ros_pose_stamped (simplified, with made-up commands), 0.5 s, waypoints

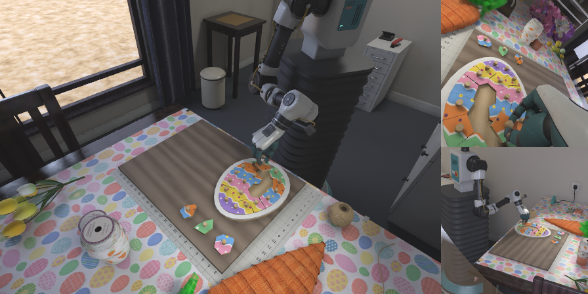R 310 -389 96, 0 1 -100, 16 -99 -1, 1, tips 15 35 124, 16 58 125, 6 44 70, -10 40 62, -21 40 56. Base. Camera 863 -705 723, -71 21 -67, 27 96 0
pose: {position: {x: 0.3096, y: -0.3892, z: 0.0957}, orientation: {x: -0.997, y: -0.082, z: -0.001, w: 0.003}}
gripper: {position: 0.0013}
thumb: {thumb_x: 0.0154, thumb_y: 0.0350, thumb_z: 0.1244}
index: {index_x: 0.0163, index_y: 0.0585, index_z: 0.1255}
middle: {middle_x: 0.0063, middle_y: 0.0440, middle_z: 0.0696}
ring: {ring_x: -0.0103, ring_y: 0.0404, ring_z: 0.0623}
little: {little_x: -0.0215, little_y: 0.0400, little_z: 0.0562}
base: {forward: 0.0000, left: 0.0000, turn_left: 0.000}

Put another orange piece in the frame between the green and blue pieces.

pose: {position: {x: 0.3127, y: -0.3859, z: 0.0957}, orientation: {x: -0.996, y: -0.086, z: 0.000, w: 0.002}}
gripper: {position: 0.0000}
thumb: {thumb_x: 0.0159, thumb_y: 0.0390, thumb_z: 0.1234}
index: {index_x: 0.0166, index_y: 0.0551, index_z: 0.1254}
middle: {middle_x: 0.0063, middle_y: 0.0439, middle_z: 0.0694}
ring: {ring_x: -0.0100, ring_y: 0.0404, ring_z: 0.0626}
little: {little_x: -0.0210, little_y: 0.0396, little_z: 0.0564}
